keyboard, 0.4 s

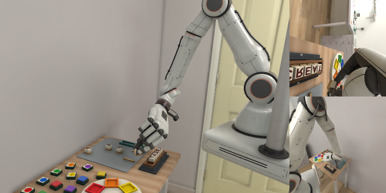R 2 442 907, -68 70 -21, 29 0 -96, 5, tips 21 48 177, 22 85 178, 10 64 89, -14 61 80, -31 59 72. Base. Camera 1326, 1 24 97, 100 -6 0

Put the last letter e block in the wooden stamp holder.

> d23 s3 q17 x5
